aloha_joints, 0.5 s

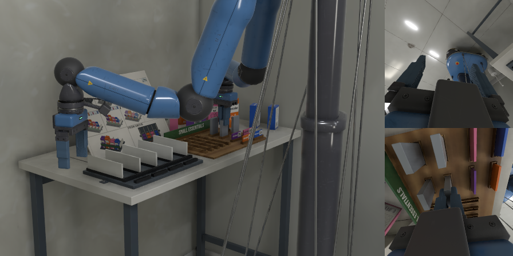R joints 61 12 79 0 -91 53, 287 -595 66, 0 0 -100, -91 41 0, 11. L joints 15 13 97 0 -110 -15, 494 328 176, 0 0 -100, 0 -100 0, 94. Torso joints 832. Base. Camera -177 1686 640, 24 -94 -25, -97 -25 0
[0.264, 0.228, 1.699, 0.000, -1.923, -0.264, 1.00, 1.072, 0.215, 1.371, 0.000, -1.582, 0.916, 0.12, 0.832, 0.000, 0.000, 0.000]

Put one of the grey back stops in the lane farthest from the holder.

[0.265, 0.228, 1.699, 0.000, -1.923, -0.265, 1.00, 1.065, 0.203, 1.470, 0.000, -1.669, 0.923, 0.06, 0.832, 0.000, 0.000, 0.000]
